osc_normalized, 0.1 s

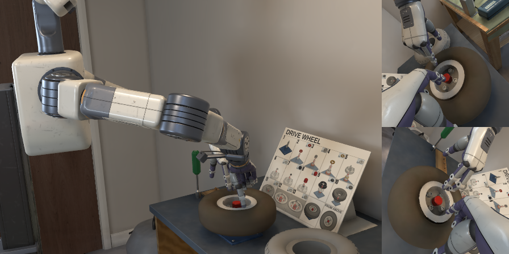R 561 -155 1001, 13 -14 -98, 34 94 -9, 60, tips 15 -5 125, 15 95 127, 6 44 74, -10 40 66, -21 39 60. L 547 9 1002, -1 9 -100, -27 96 9, 96, tips 15 12 123, 23 -106 124, 6 -106 125, -10 -40 66, -22 -39 60. Base. Camera 86 -1429 1562, 24 94 -24, 96 -26 -6

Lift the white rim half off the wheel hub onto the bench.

[0.000, 0.000, -0.019, 0.000, 0.000, 0.000, -0.24, 0.000, 0.000, 0.000, 0.000, 0.000, 0.000, 0.000, 0.000, 0.000, 0.000, 0.000, 0.000, 0.000, 0.000, 0.000, 0.000, 0.000, -0.019, 0.000, 0.000, 0.000, -1.00, 0.000, -0.025, 0.003, 0.000, 0.022, 0.003, 0.000, 0.016, 0.000, 0.000, 0.000, 0.000, 0.000, 0.000, 0.000, 0.000, 0.000, 0.000]
